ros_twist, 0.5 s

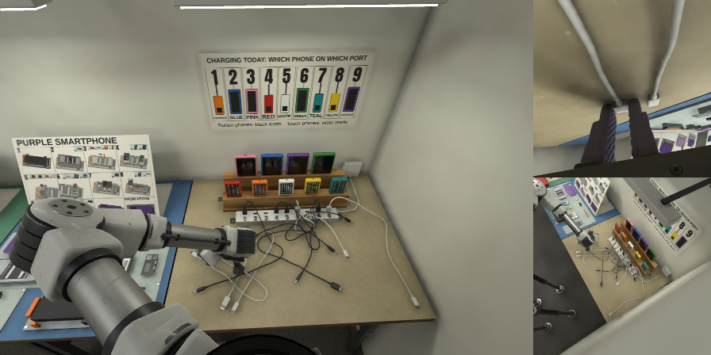R 684 172 16, 40 59 -70, -83 56 0, 15. Base. Head -3 44. Camera 252 -4 723, 72 -3 -69, -5 -100 0

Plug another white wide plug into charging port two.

twist: {linear: {x: 0.005, y: -0.017, z: 0.110}, angular: {x: -0.19, y: 0.10, z: 0.29}}
gripper: {position: 0.000}
cmd_vel: {linear: {x: 0.000, y: 0.000}, angular: {z: 0.000}}
head: {pan: 0.00, tilt: 0.00}
